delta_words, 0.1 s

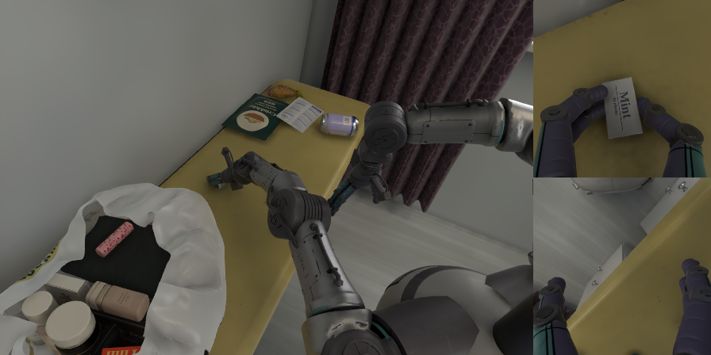R 205 447 430, 0 100 0, -95 0 -32, 83, tips 0 -50 96, 8 49 97, -8 49 97. L -73 622 656, -55 69 48, 77 19 61, 20, tips 0 15 95, 8 -16 96, -8 -15 96. Camera 637, 6 68 73, 100 -9 0

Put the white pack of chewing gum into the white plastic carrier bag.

R right 0 L left 1 up 14 near 1 ccw 1 close 19t500490496i500509497m500507498
